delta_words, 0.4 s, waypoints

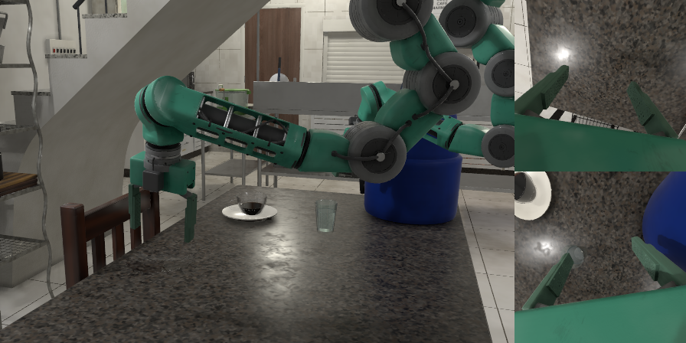R 288 321 1531, -19 93 33, 87 0 50, 104. L -180 310 931, -7 99 16, 94 12 -31, 104. Base. Camera 1283, 0 21 98, 100 -1 0

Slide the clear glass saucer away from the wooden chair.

R down 1 cw 1 L left 15 down 12 away 31 tipaway 2 ccw 9 close 16 B500500500
